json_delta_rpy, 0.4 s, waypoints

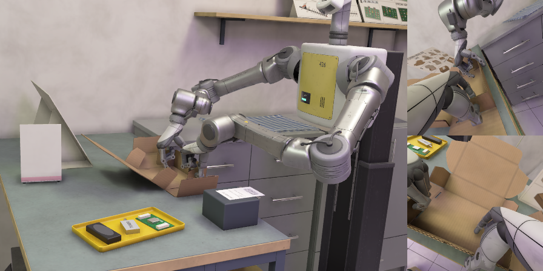R 582 -136 29, -35 14 -93, 94 5 -34, 38, tips 12 11 134, 16 84 135, 7 47 80, -11 44 71. L 576 27 36, -3 -14 -99, -30 95 -13, 0, tips 18 -42 121, 21 -57 123, 7 -49 68, -11 -46 60. Base. Camera 1139 1469 522, -37 -90 -22, -93 36 6

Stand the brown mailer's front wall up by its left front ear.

{"right": {"position": {"x": -0.6, "y": -0.2, "z": -5.1}, "rotation": {"roll": -0.1, "pitch": 0.8, "yaw": 0.0}, "grip": 0.33, "thumb": {"thumb_x": 1.1, "thumb_y": 7.4, "thumb_z": 0.2}, "index": {"index_x": -1.0, "index_y": 9.3, "index_z": 0.2}, "middle": {"middle_x": 0.0, "middle_y": 0.0, "middle_z": -0.9}, "ring": {"ring_x": 0.0, "ring_y": 0.0, "ring_z": -0.4}}, "left": {"position": {"x": -1.0, "y": 11.1, "z": 25.0}, "rotation": {"roll": -0.1, "pitch": 0.0, "yaw": 0.3}, "thumb": {"thumb_x": -0.2, "thumb_y": 3.2, "thumb_z": 0.2}, "index": {"index_x": -0.3, "index_y": -3.1, "index_z": 0.2}, "middle": {"middle_x": 0.0, "middle_y": 0.5, "middle_z": 0.4}, "ring": {"ring_x": 0.0, "ring_y": 1.1, "ring_z": 1.2}}, "base": {"forward": 0.0, "left": -0.5, "turn_left": 0.0}}
